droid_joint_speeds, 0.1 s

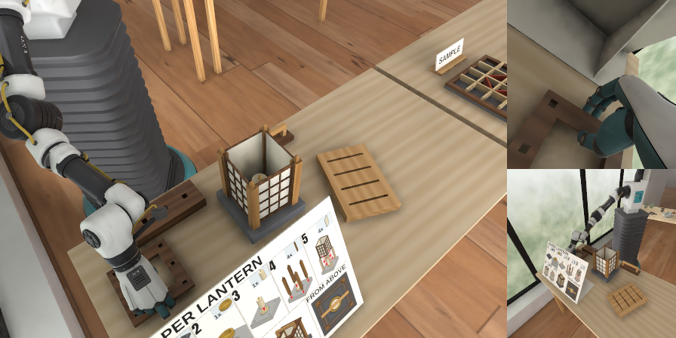R joints 15 54 47 37 -43 28, 363 -765 32, 0 0 -100, 60 -80 0, 24, tips 15 25 124, 24 64 125, 6 64 125, -10 40 61, -21 40 55. Torso joints 367. Base. Camera 588 -1030 833, -2 61 -79, 100 -1 -3

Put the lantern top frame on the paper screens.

[0.36, 0.00, 0.30, -0.27, -0.56, 0.13, 0.90, 0.000, 0.000, 0.000, 0.000, 0.000, 0.000, 0.000, 0.000, 0.000, 0.000, 0.000, 0.000, 0.000, 0.000, 0.000, 0.000, 0.000, 0.000, 0.00]
